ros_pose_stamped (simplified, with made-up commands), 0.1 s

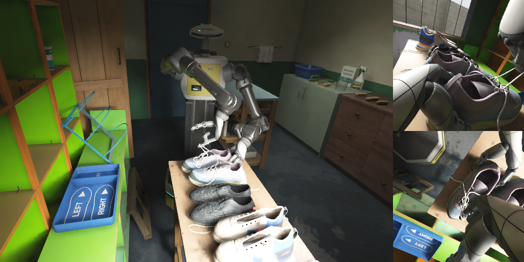R 654 -60 383, 12 -92 -37, 2 38 -93, 58, tips 10 0 134, 16 101 135, 7 47 80, -11 43 71. L 648 81 237, 7 -78 -63, -100 -7 -3, 66, tips 11 -6 134, 27 -87 136, 8 -88 135, -11 -91 131. Base. Camera 1611 -123 869, -90 6 -43, 4 100 5
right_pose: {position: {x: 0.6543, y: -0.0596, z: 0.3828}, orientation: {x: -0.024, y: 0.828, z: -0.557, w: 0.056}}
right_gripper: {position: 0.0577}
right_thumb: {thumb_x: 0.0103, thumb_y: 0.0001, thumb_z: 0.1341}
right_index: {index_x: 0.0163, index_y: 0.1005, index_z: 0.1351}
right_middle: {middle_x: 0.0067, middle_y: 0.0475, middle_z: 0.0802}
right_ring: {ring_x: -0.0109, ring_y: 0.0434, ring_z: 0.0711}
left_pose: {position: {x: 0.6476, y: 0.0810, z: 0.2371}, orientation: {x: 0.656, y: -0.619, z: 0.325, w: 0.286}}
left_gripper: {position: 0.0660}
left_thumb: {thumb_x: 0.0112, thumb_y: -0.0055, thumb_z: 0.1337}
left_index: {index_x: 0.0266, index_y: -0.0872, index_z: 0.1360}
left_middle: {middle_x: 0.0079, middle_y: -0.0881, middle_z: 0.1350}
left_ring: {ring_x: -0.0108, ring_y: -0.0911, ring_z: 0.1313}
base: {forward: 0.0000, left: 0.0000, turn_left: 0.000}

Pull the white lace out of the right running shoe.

right_pose: {position: {x: 0.6552, y: -0.0598, z: 0.3823}, orientation: {x: -0.025, y: 0.828, z: -0.557, w: 0.055}}
right_gripper: {position: 0.0571}
right_thumb: {thumb_x: 0.0102, thumb_y: -0.0003, thumb_z: 0.1341}
right_index: {index_x: 0.0163, index_y: 0.0991, index_z: 0.1358}
right_middle: {middle_x: 0.0067, middle_y: 0.0475, middle_z: 0.0803}
right_ring: {ring_x: -0.0109, ring_y: 0.0436, ring_z: 0.0710}
left_pose: {position: {x: 0.6469, y: 0.0813, z: 0.2282}, orientation: {x: 0.658, y: -0.618, z: 0.319, w: 0.289}}
left_gripper: {position: 0.0511}
left_thumb: {thumb_x: 0.0162, thumb_y: -0.0575, thumb_z: 0.1217}
left_index: {index_x: 0.0229, index_y: -0.0570, index_z: 0.1290}
left_middle: {middle_x: 0.0063, middle_y: -0.0695, middle_z: 0.1313}
left_ring: {ring_x: -0.0110, ring_y: -0.0845, ring_z: 0.1311}
base: {forward: 0.0000, left: 0.0001, turn_left: 0.001}
